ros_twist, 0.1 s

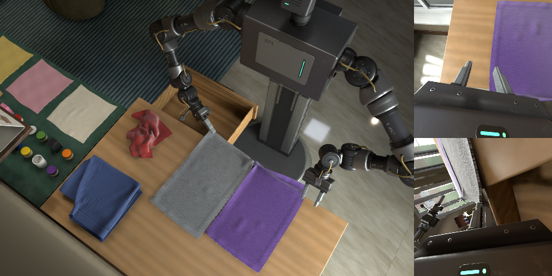R 289 -209 818, 27 84 -47, -15 -45 -88, 3. L 396 327 937, 61 10 -79, -11 -97 -20, 49. Base. Camera 1025 291 2482, -37 -27 -89, -55 84 -3

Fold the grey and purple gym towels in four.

right_twist: {linear: {x: 0.000, y: 0.000, z: 0.000}, angular: {x: 0.00, y: 0.00, z: 0.00}}
right_gripper: {position: 0.000}
left_twist: {linear: {x: 0.012, y: 0.013, z: 0.011}, angular: {x: -0.03, y: 0.00, z: 0.15}}
left_gripper: {position: 0.049}
cmd_vel: {linear: {x: 0.000, y: 0.000}, angular: {z: 0.00}}
